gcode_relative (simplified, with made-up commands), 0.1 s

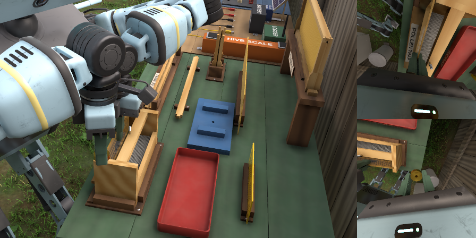R 440 -85 218, 0 0 -100, 73 -68 0, 28. L 335 74 116, 0 -1 -100, 90 43 0, 2. Base. Camera 855 -493 698, -43 70 -57, 82 57 8

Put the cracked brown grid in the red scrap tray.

T1 G91 G1 X0.0 Y0.0 Z0.0 A0.0 B0.0 C0.0 S0.0
T2 G91 G1 X0.0 Y0.1 Z15.5 A0.0 B0.0 C0.0 S0.0
